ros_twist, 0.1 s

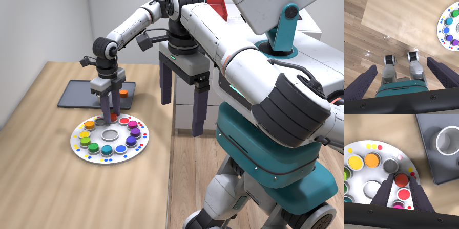R 327 -449 34, 0 0 -100, -87 -49 -1, 42. L 304 -30 302, 0 0 -100, 0 -100 0, 128. Base. Camera 660 530 790, -41 -69 -59, -87 50 2

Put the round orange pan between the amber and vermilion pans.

right_twist: {linear: {x: 0.001, y: 0.000, z: 0.070}, angular: {x: 0.00, y: 0.00, z: 0.00}}
right_gripper: {position: 0.042}
left_twist: {linear: {x: 0.000, y: 0.000, z: 0.000}, angular: {x: 0.00, y: 0.00, z: 0.00}}
left_gripper: {position: 0.128}
cmd_vel: {linear: {x: 0.000, y: 0.000}, angular: {z: 0.00}}
